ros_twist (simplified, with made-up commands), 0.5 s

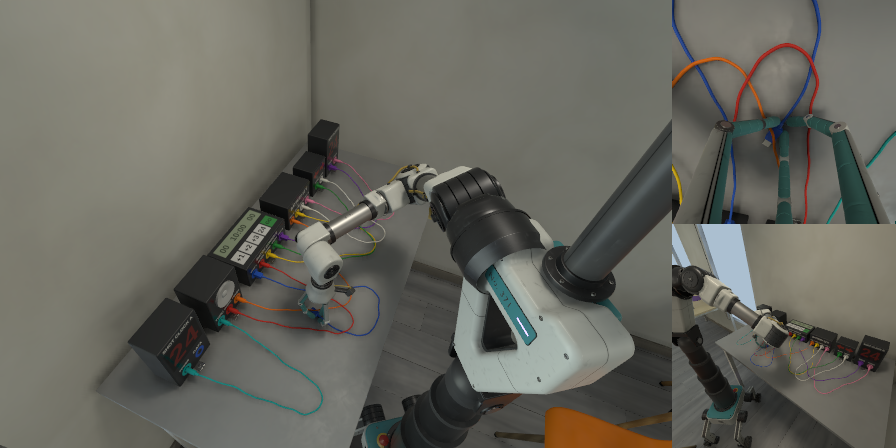R 266 -348 12, 4 -4 -100, 75 66 0, 14, tips 0 -14 200, 10 6 199, -13 8 200. Base. Camera 370 202 1029, -17 -66 -73, -98 21 4

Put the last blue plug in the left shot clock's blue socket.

twist: {linear: {x: 0.000, y: 0.000, z: 0.000}, angular: {x: 0.00, y: 0.00, z: 0.00}}
gripper: {position: 0.008}
thumb: {thumb_x: 0.000, thumb_y: 0.000, thumb_z: 0.000}
index: {index_x: -0.014, index_y: -0.009, index_z: 0.000}
middle: {middle_x: 0.000, middle_y: 0.000, middle_z: 0.000}
cmd_vel: {linear: {x: 0.000, y: 0.000}, angular: {z: 0.000}}
